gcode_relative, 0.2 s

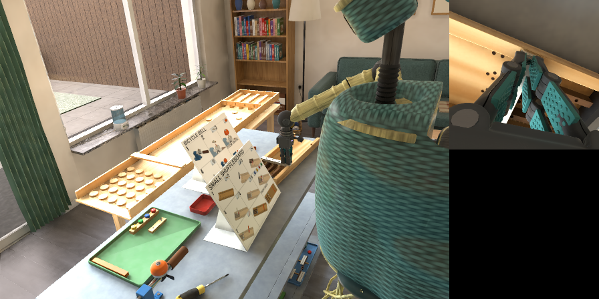R 581 -591 65, 0 0 -100, -6 100 0, 8. Base. Camera -88 845 928, 53 -72 -44, -82 -56 -8

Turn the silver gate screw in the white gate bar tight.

G91 G1 X-0.4 Y-4.1 Z-0.1 A-0.2 B0.1 C-13.3 S0.0
